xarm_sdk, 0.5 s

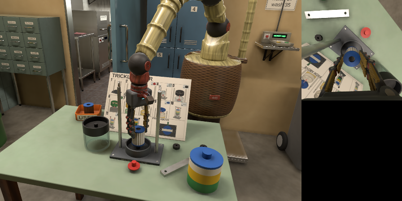R 589 -404 113, -1 0 -100, 60 -80 0, 52. Camera 1337 -331 572, -92 -3 -40, -5 100 4
arm.set_servo_cartesian([589.2, -403.5, 113.2, -179.9, 0.3, 37.1])
arm.set_gripper_position(337)

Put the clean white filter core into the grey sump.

arm.set_servo_cartesian([587.9, -404.2, 107.9, -180.0, 0.4, 37.1])
arm.set_gripper_position(264)
